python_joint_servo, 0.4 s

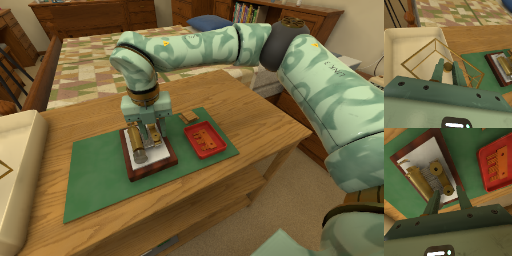R joints 117 29 -97 101 -114 105 56, 521 -108 896, 0 0 -100, -32 -95 0, 40. L joints 67 69 -34 116 -123 70 -8, 604 297 993, 71 -40 -58, -49 -87 0, 21. Torso joints 189. Base. Head -31 45. Camera 206 -41 1223, 60 -37 -71, -52 -86 0
right.servo_j([2.038, 0.511, -1.696, 1.758, -1.987, 1.833, 0.979])
right.gripper.move(0.040)
left.servo_j([1.167, 1.198, -0.588, 2.020, -2.148, 1.215, -0.139])
left.gripper.move(0.021)
torso.move(0.189)
base.move(0.000, 0.000, 0.000)
head.move(-0.543, 0.787)

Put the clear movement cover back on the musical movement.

right.servo_j([2.166, 0.645, -1.701, 1.872, -2.069, 1.829, 0.927])
left.servo_j([1.294, 1.007, -0.694, 2.085, -2.255, 1.339, -0.116])
left.gripper.move(0.000)
